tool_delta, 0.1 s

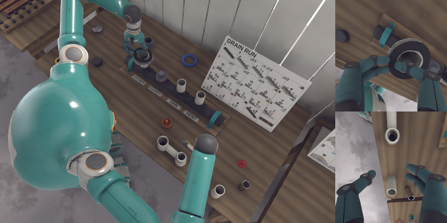R 122 935 239, 1 100 0, 65 -1 76, 67, tips 0 -43 145, 12 42 146, -12 41 146. L -155 928 795, -8 100 -1, 98 7 -20, 9, tips 0 15 130, 12 -11 131, -12 -11 131. Base. Camera 1101, 0 89 45, 100 -1 0

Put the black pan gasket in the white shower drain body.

R500500500500500500501t500500500i500501500m500500500 L500499500500500500497t500499500i500501500m500501500 B500500500
